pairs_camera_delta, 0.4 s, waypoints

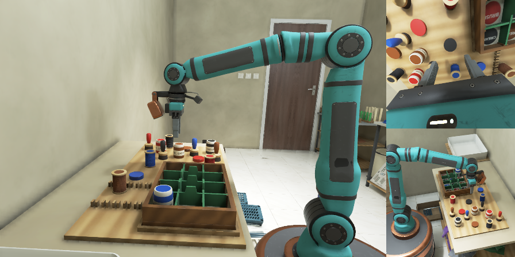R -65 15 928, -3 98 19, -4 19 -98, 64. Camera 366, 3 -98 -21

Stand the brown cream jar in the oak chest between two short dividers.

position x=+1 y=+9 z=+128 rotation rx=+0.5 ry=+0.0 rz=+0.0
